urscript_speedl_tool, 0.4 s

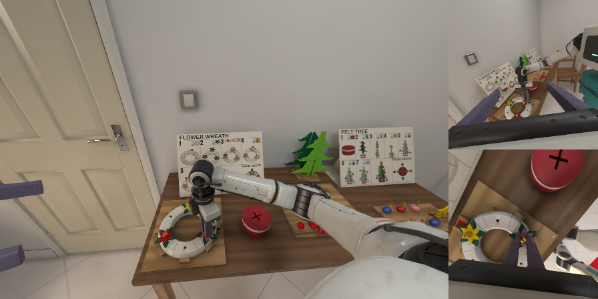R -63 535 345, 0 100 0, 51 0 -86, 17. L -294 199 150, 76 28 58, 60 3 -80, 128. Base. Head -36 30. Camera 1364, 0 50 87, 100 0 0

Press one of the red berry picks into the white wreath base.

speedl(in_tool([0.001, 0.000, -0.025, 0.00, 0.00, -0.02]), a=5) # right
rq_move(180) # right
speedl(in_tool([0.000, 0.000, 0.000, 0.00, 0.00, 0.00]), a=5) # left
rq_move(0) # left
set_base([0.000, 0.000, 0.000])
set_head([0.00, 0.00])
